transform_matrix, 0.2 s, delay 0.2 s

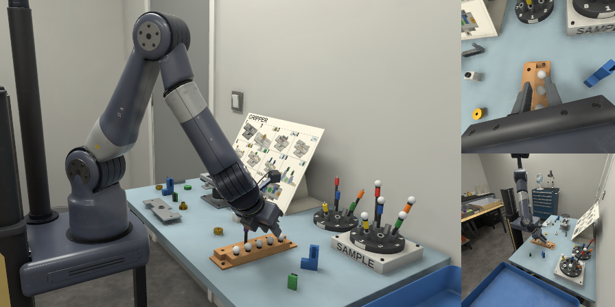R 417 -257 63, 65 20 -73, 28 -96 -1, 26. Base. Camera -155 -959 480, 52 82 -24, 85 -53 2
matrix: 0.704 0.283 0.651 0.417 0.201 -0.959 0.200 -0.257 0.681 -0.010 -0.732 0.063; gripper: 0.026
base: 0.000 0.000 0.000

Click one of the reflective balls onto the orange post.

matrix: 0.699 0.283 0.656 0.415 0.204 -0.959 0.197 -0.256 0.685 -0.004 -0.728 0.044
